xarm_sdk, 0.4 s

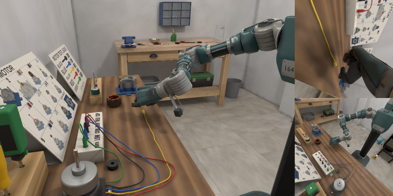R 542 -304 859, -6 -77 -64, 100 -7 -1, 9, tips 17 30 106, 18 64 108, 6 43 74, -10 40 66, -21 39 60. Base. Camera 773 449 1222, -29 -88 -38, -95 32 -1
arm.set_servo_cartesian([541.6, -304.2, 859.3, -178.8, 50.4, 86.9])
arm.set_gripper_position(80)
arm.move_thumb(17.3, 29.6, 106.3)
arm.move_index(17.6, 63.9, 107.7)
arm.move_middle(6.4, 43.4, 74.4)
arm.move_ring(-10.2, 40.0, 66.2)
arm.move_little(-21.4, 39.1, 59.6)
base.move(0.0, 0.0, 0.0)

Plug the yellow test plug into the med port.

arm.set_servo_cartesian([542.0, -305.6, 856.7, -178.7, 50.4, 86.8])
arm.set_gripper_position(81)
arm.move_thumb(17.3, 29.1, 106.7)
arm.move_index(17.2, 64.0, 107.7)
arm.move_middle(6.4, 43.5, 74.6)
arm.move_ring(-10.2, 40.1, 66.0)
arm.move_little(-20.9, 39.0, 58.9)
